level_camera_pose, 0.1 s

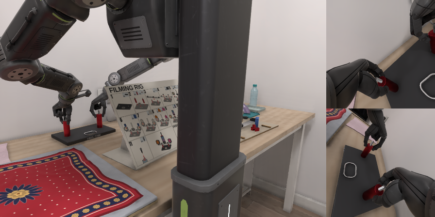R -323 275 1067, 2 100 1, -99 2 -14, 21, tips 11 22 105, 20 56 105, 5 55 104, -8 34 52, -17 33 47. L -432 272 933, -1 100 -1, 75 0 -66, 21, tips 13 -23 104, 20 -57 106, 5 -57 105, -8 -33 53, -18 -33 48. Base. Camera 356, 0 22 98, 100 -1 0
R419569517502600501401502486021t500500500i500500500m500500500r500500500l500500500 L392568483499600499575500434021t500500500i500500500m500500500r500500500l500500500 B500500500

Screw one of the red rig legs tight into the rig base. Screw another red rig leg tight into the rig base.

R419569516501600499402501522006t502509498i499494498m500498499r500500498l500500499 L392568483500600499546499411006t500492498i499506498m500505498r500500498l500500498
